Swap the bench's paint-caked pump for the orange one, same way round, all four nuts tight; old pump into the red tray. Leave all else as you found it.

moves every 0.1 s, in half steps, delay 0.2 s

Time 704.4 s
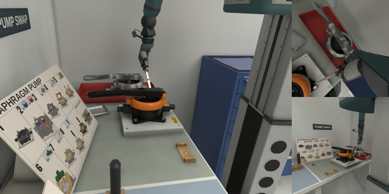C523 R504572511522580443472561574000t514544623i517552624m507545563e530430501

R496500492500492502500
R504500500
hold
R498500498
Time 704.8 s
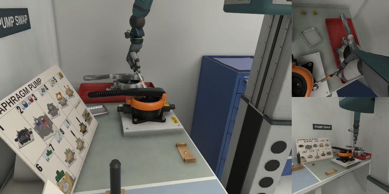C523 R494572504540580455447560559000t514544623i517552624m507545563e524433493

R504502498
R514506494500498500500
R522510490
R520514488500498500500
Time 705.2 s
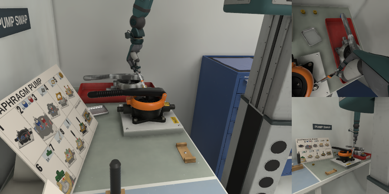C523 R494572504540580455447560560000t514544623i517552624m507545563e524433493

R518516494500502500500
R520508502500510502500
R536500513502528504500
R566498525502556504500
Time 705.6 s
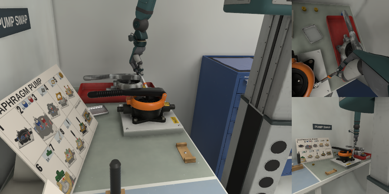C523 R498575503539580455446559560000t514544623i517552624m507545563e524434494

R599500530500582504500
R624504524498604502500
R634508502496614500500
R632510476494616500500
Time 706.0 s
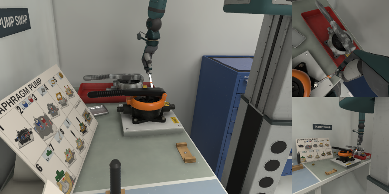C523 R508574507519582446469557576000t514544622i517552624m507545563e530429500

R623510448494616500500
R607508422494618500500
R588508402494618500500
R564510391496614502500
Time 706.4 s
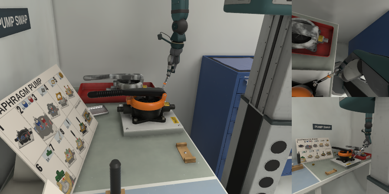C523 R536575503467580451540559570000t515544623i517552624m507545563e540427510

R540508393496602502500t504527486i505473485
R517504434498560500500
R504498478
R508488508500500500500
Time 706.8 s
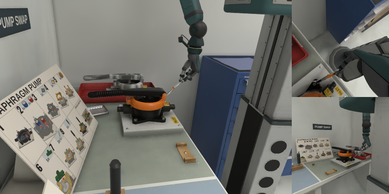C523 R547575486441579482574561527000t514544623i517552624m507545563e533434505

R510480522500490498500
R493480562498456496500
R466488603498420496500
R436494623498396498500
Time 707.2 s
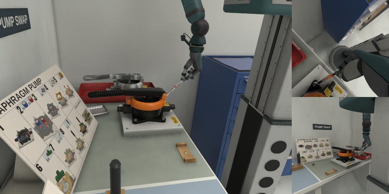C523 R549573486441579483576561524000t514544622i517552624m507545563e533433505

R410498612500388500500
R383498586500386500500
R365498556500384500500
R356500529500384500500
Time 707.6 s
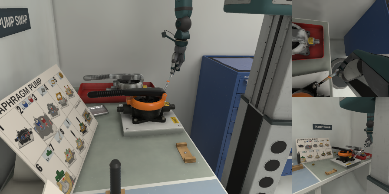C523 R535572508469580448541560569000t514544622i517552624m507545563e544424512

R358500500500386502500
R363502468500386502500
R373502440500388502500t506526486i505473484
R415502445500422502500
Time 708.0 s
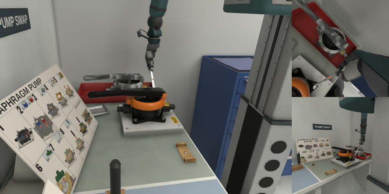C523 R507572512518580442477561576000t513544622i517552624m507545563e533428504

R468500473500468502500
hold
hold
hold
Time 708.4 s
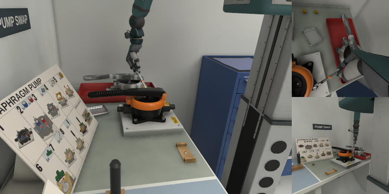C523 R494572504541580456446560559000t514544622i517552624m507545563e524433493

R498500496500500500500
hold
hold
hold
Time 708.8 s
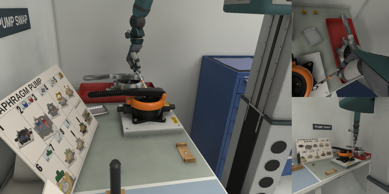C523 R494572504541580456446560559000t514544622i517552624m507545563e524433493

hold
hold
R508506494500504500500
R516514488500506500500
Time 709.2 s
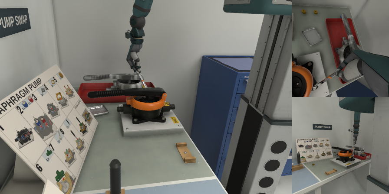C523 R494572504541580456446560559000t514544622i517552624m507545563e524433493

R518518486
R514516490500502500500t507525487
R518508498502510502500
R528500512502522504500
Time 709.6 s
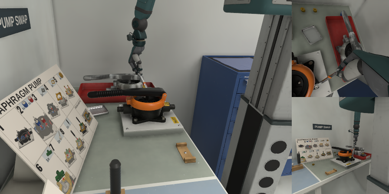C523 R497575502539580455447560560000t514544622i517552624m507545563e524434493

R564498527502550506500
R599498534502578506500
R623502530498598504500
R634508512494610500500
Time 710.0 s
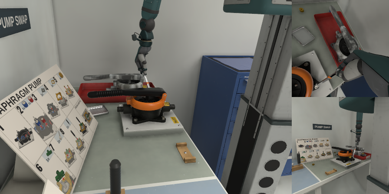C523 R502574505528582450457557570000t514545622i517552624m507545563e527431497

R634508484494616498500
R627508456494618498500
R611508430496616500500
R592506410496614500500
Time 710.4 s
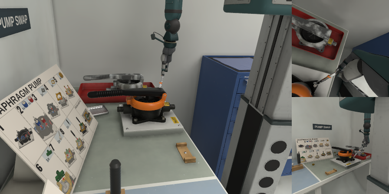C523 R529575507479581445524559577000t514544622i517552624m507545563e538427509

R570504399496612500500
R550506393496606502500
R527502426498570500500
R512498476498524500500
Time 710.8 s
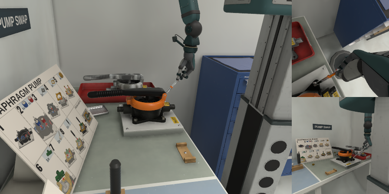C523 R545576490444579476571561535000t514544622i517552624m507545563e537432509

R510488508
R516478518498494498500
R499480554498464498500
R468486597500426496500
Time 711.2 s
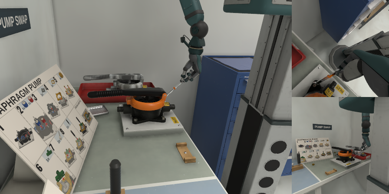C523 R548574485440579487577561520000t515544622i517552624m507545563e532435505

R438494623498400498500
R410494616500390498500
R384498592500386500500
R365500562500386500500
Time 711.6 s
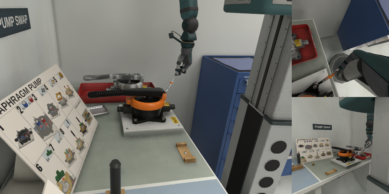C523 R541572503457580458557560556000t515544622i517552624m507545563e543426513

R357500531500386500500
R354500501500386500500
R359500470500386502500
R371502442500388502500
